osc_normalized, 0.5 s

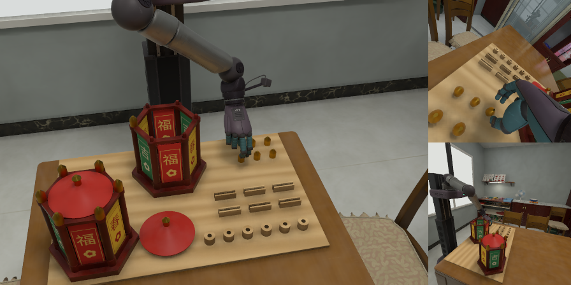R 445 165 852, 0 0 -100, 100 -1 0, 36, tips 15 21 125, 24 72 126, 6 72 125, -10 40 66, -21 39 59. Base. Camera 1427 -115 1756, -74 15 -65, 19 98 0

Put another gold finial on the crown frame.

[-0.003, -0.002, -0.192, -0.001, 0.003, 0.014, 0.63, 0.000, 0.060, 0.000, 0.000, -0.074, -0.002, 0.000, -0.057, 0.000, 0.000, 0.000, 0.000, 0.000, 0.000, 0.000, 0.000, 0.000, 0.000]
